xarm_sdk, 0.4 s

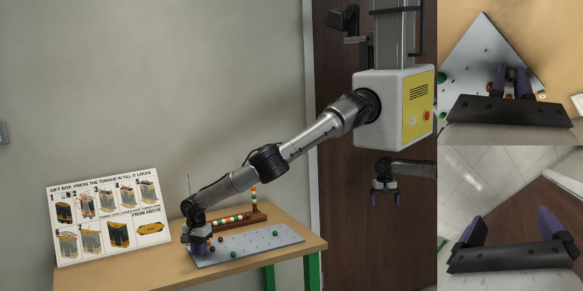R 141 -220 721, 0 0 -100, 78 62 0, 94. L 386 685 784, 0 -1 -100, 96 27 -1, 19. Base. Camera -705 1537 1503, 72 -65 -24, -69 -72 -9
right.set_servo_cartesian([140.5, -220.1, 720.9, 179.8, -0.1, 128.4])
right.set_gripper_position(850)
left.set_servo_cartesian([386.5, 684.9, 784.2, -179.7, 0.3, 105.7])
left.set_gripper_position(175)
base.move(0.0, 0.0, 0.0)

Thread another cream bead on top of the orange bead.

right.set_servo_cartesian([140.4, -220.0, 720.6, 179.8, -0.1, 128.4])
left.set_servo_cartesian([386.8, 684.8, 795.2, -179.7, 0.3, 105.7])
left.set_gripper_position(136)
base.move(0.1, 0.0, 0.0)
